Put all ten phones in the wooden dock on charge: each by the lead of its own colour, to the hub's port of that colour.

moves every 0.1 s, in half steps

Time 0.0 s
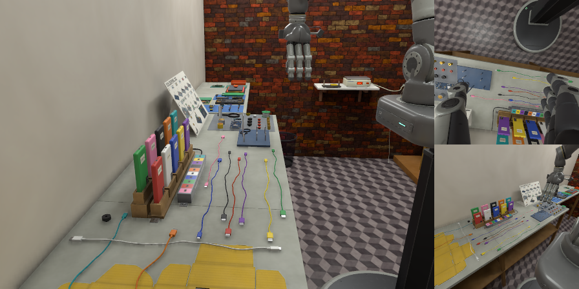C520 R571544578500600500501500400152t500408676i530590678m500590678r470590678e637436515

hold
Ri500503499r500503499
Ri500513494r500513494
Ri500521490r500521490
Ri500528482r500528482
Ri500521485r500521485
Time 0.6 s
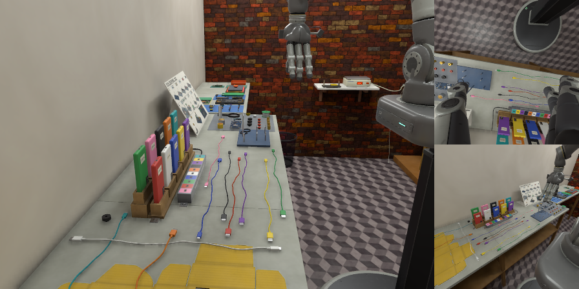C520 R571544578500600500501500400152t500407676i530614666m500590678r470614666e637436515

Ri500512490r500512490
hold
Ri500508494r500508494
Ri500507494r500507494
R500494500i500505496r500505496
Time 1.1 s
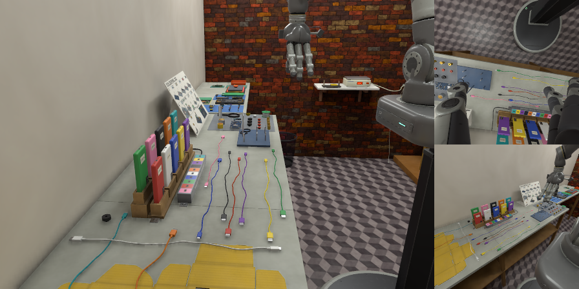C520 R571544578500600500501500400152t500407676i530623659m500590678r470623659e637436515

R500482500i500503497r500503497e500482500
R500466500e500464500
R500454500i500502498r500502498e499456498
R500450500e501458497
R500454500e501458497
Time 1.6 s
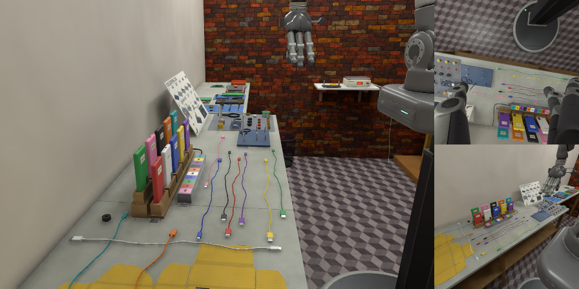C520 R571533578500600500501500400152t500407676i530622659m500590678r470622659e637427514

R500460500e500460500
R500462500e500460500
R500468500e500462504
R500482500e501472506
R500496500
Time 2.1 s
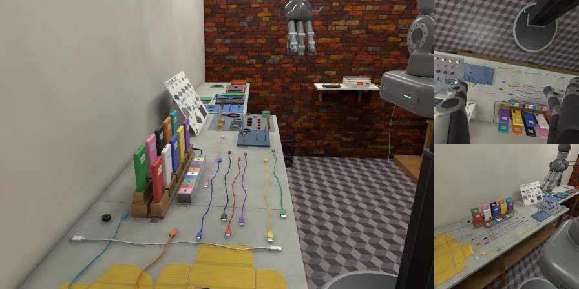C520 R571525578500600500501500400152t500407676i530623659m500590678r470623659e637417515

hold
hold
hold
hold
B506500500
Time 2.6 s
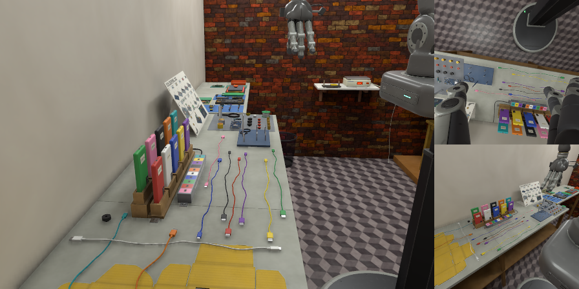C520 R571525578500600500501500400152t500407676i530623659m500590678r470623659e637417515

B520500500
B535500500
B543500500
B541500500
B529500500
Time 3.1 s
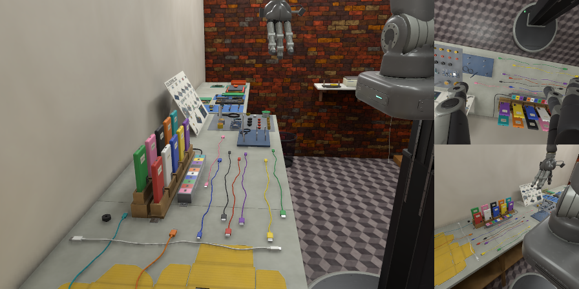C520 R551525578500600500501500400152t500407676i530623659m500590678r470623659e619417515

B512500500
hold
hold
hold
hold
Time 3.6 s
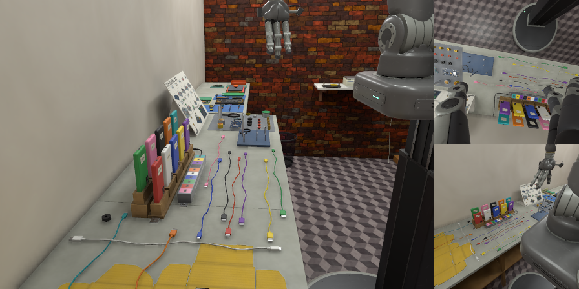C520 R551525578500600500501500400152t500407676i530623659m500590678r470623659e616417515

hold
hold
hold
hold
R493508490500494500500t500504500i500502498m500496500r500502498
